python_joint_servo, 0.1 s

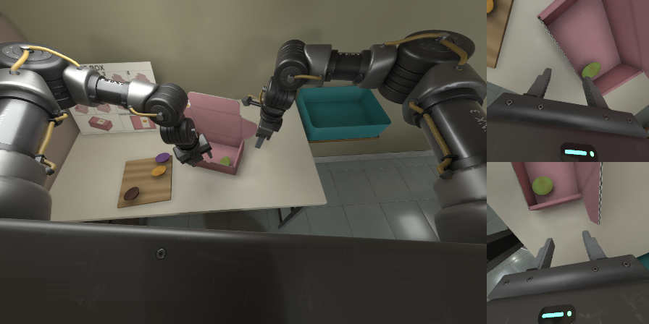R joints 90 12 -99 95 -71 -1 94, 516 -38 172, 3 17 -99, 98 -21 0, 55. L joints 88 29 -110 121 -69 -21 30, 447 181 116, 16 -6 -99, 51 -85 13, 61. Torso joints 827. Base. Head 3 60. Camera 117 4 685, 50 2 -87, 5 -100 0
right.servo_j([1.578, 0.212, -1.729, 1.652, -1.241, -0.014, 1.645])
right.gripper.move(0.055)
left.servo_j([1.537, 0.510, -1.914, 2.112, -1.211, -0.371, 0.529])
left.gripper.move(0.061)
torso.move(0.827)
base.move(0.000, 0.000, 0.000)
head.move(0.050, 1.049)

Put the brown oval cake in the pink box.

right.servo_j([1.577, 0.213, -1.730, 1.652, -1.240, -0.016, 1.645])
left.servo_j([1.525, 0.674, -1.926, 2.217, -1.200, -0.409, 0.874])
torso.move(0.828)
